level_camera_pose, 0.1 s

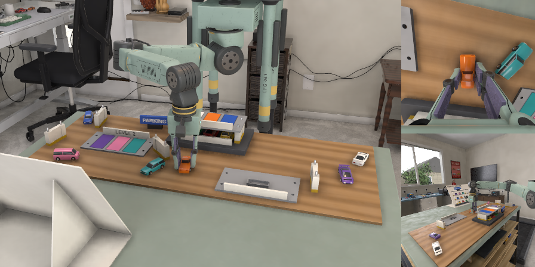R -47 616 1069, 0 100 0, -99 0 11, 30. Base. Camera 646, 0 45 90, 100 1 0
R488654517500600500401500511030 B500500500

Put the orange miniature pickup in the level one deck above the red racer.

R488652517500600500401500511024
